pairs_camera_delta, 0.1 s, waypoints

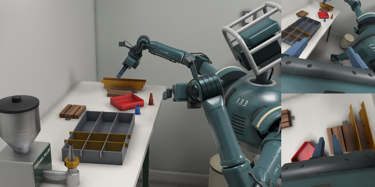R -105 -93 1995, -57 74 36, 15 -33 93, 22. L 133 8 1207, -16 12 98, 99 0 17, 110. Base. Camera 713, 1 -94 -34

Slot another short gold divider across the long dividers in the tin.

R: position x=+7 y=-8 z=+75 rotation rx=+0.1 ry=-2.0 rz=-1.5 | L: position x=+0 y=+0 z=+0 | base forward=+0 left=+0 turn_left=+0.0
